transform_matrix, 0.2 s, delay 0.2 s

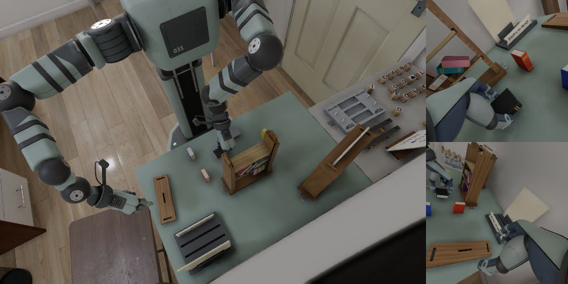R 441 -357 141, -17 25 -95, 81 58 1, 38, tips 13 5 104, 13 74 105, 5 37 62, -8 34 55. L 378 -33 32, -1 -17 -99, -100 0 1, 25, tips 13 -12 105, 12 -60 105, 6 -38 52, -8 -36 47. Base. Camera 748 -182 891, -44 14 -89, 46 88 -9
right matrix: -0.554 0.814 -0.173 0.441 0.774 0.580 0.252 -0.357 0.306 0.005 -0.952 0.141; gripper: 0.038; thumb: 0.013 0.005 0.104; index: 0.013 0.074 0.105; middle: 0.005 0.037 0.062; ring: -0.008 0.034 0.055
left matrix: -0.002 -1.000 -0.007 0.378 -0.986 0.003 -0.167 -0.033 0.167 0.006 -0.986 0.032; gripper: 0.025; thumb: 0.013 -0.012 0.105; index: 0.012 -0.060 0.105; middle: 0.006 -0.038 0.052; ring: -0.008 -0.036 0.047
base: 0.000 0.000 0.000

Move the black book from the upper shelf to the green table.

right matrix: -0.554 0.814 -0.174 0.441 0.774 0.581 0.253 -0.357 0.307 0.005 -0.952 0.141
left matrix: 0.005 -1.000 0.003 0.381 -0.986 -0.005 -0.166 -0.032 0.166 -0.002 -0.986 0.023; gripper: 0.010; thumb: 0.014 -0.026 0.103; index: 0.014 -0.046 0.102; ring: -0.008 -0.035 0.047
